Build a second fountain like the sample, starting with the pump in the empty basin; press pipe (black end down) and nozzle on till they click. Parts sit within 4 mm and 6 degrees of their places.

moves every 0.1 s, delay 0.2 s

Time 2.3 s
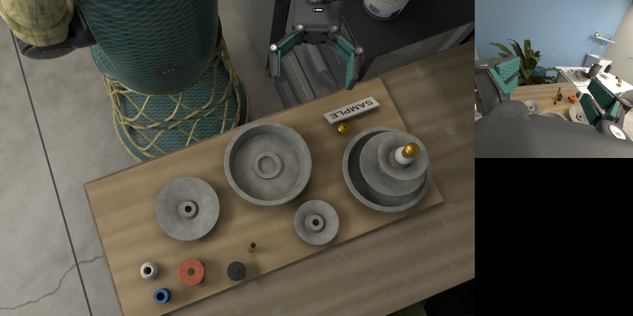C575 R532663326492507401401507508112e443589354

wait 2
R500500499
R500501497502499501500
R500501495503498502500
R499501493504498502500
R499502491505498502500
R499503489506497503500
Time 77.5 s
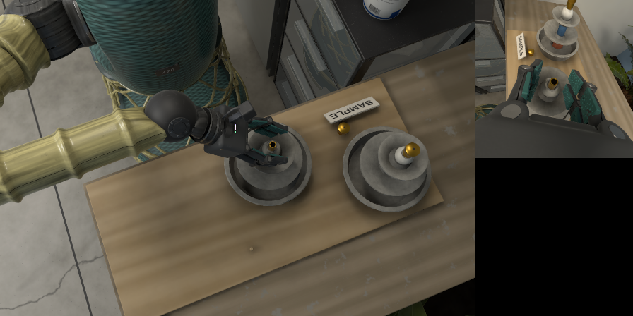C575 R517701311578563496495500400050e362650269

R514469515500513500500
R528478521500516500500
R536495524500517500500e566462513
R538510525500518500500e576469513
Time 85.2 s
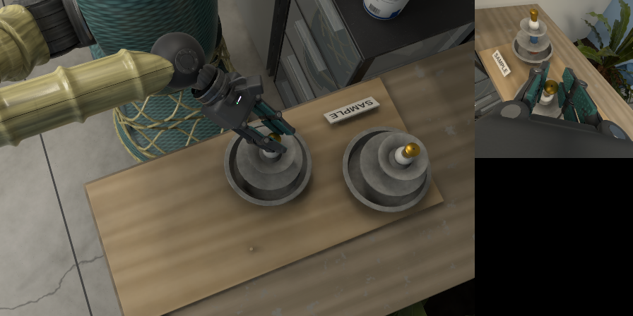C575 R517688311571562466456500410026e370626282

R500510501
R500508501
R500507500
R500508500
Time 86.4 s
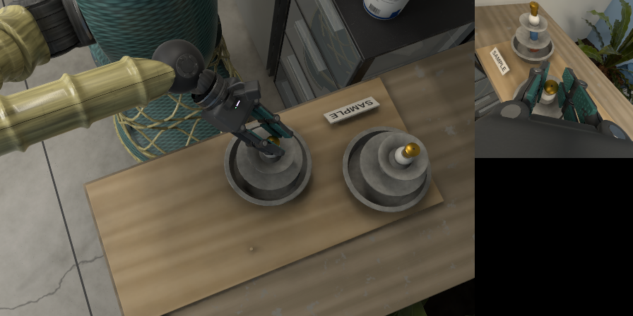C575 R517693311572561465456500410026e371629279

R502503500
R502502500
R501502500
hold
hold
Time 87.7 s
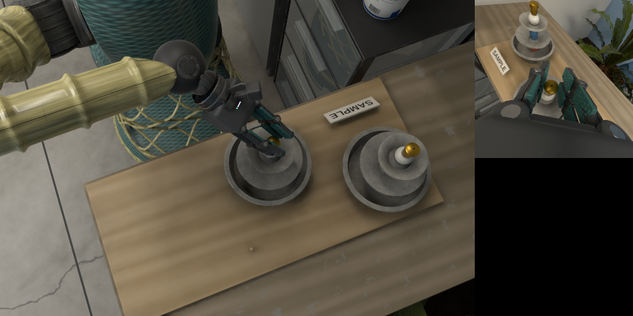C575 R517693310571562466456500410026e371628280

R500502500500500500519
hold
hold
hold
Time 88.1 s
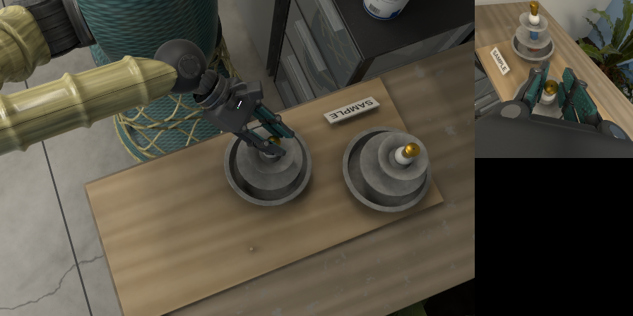C575 R518693311571562466456500410029e372628280

hold
R498495502
R494489503500500500528
R487479507
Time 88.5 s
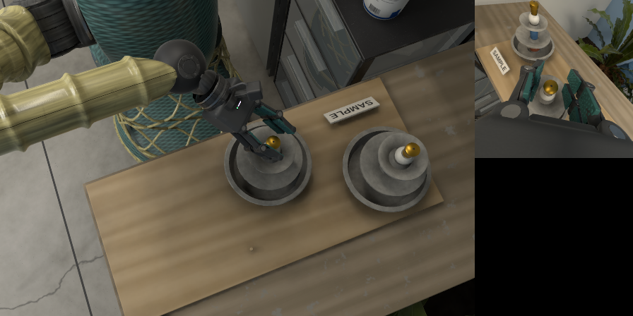C575 R517693311571562466456500410045e372628280

R481473509500500500528
R478474511e472494514
R478479511e474498512
R483487509
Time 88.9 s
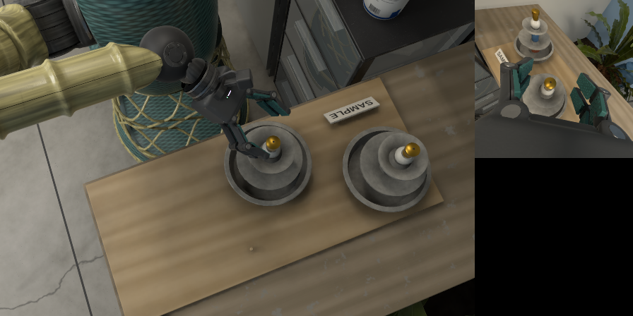C575 R512684313571562466456500410079e364625285

R489494506
R495498503
hold
hold
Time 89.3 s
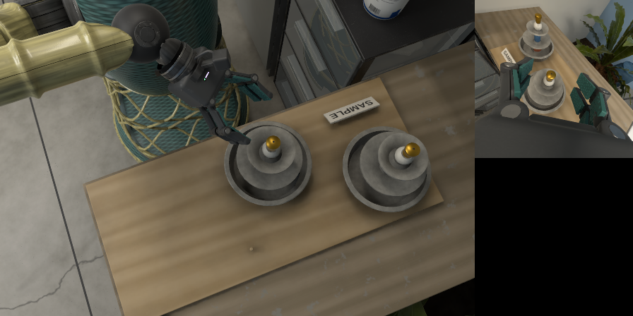C575 R504678317571562466456500410079e355624288

hold
hold
hold
hold
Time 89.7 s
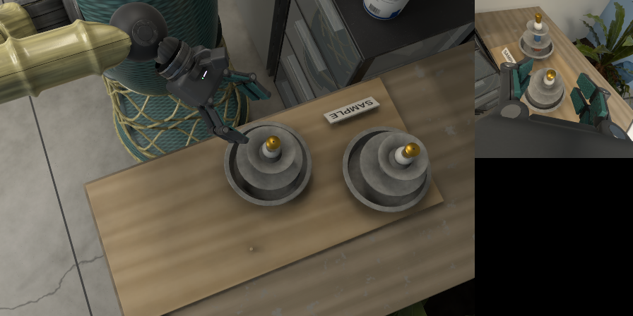C575 R504678317571562466456500410079e355624289

hold
hold
hold
hold
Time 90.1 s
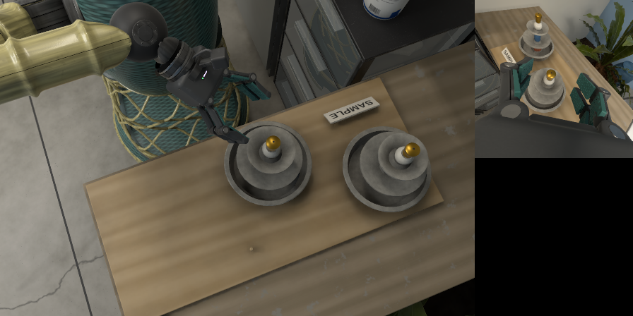C575 R504678317571562466456500410079e355624289

done
